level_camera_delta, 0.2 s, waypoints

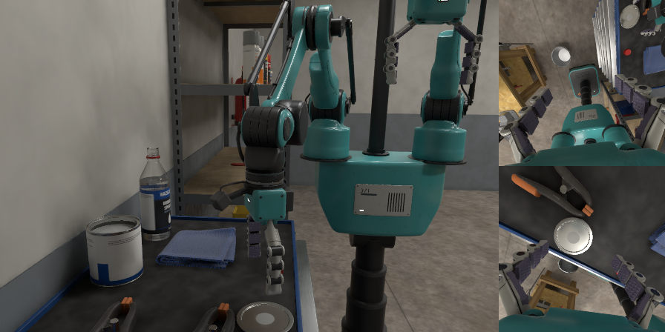R 25 314 574, 0 100 1, -22 -1 97, 116. L 322 -12 662, 0 100 0, -100 0 9, 116. Camera 390, 0 21 98, 100 -1 0

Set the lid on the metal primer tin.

R502533480499512500500 L500500500500500500500
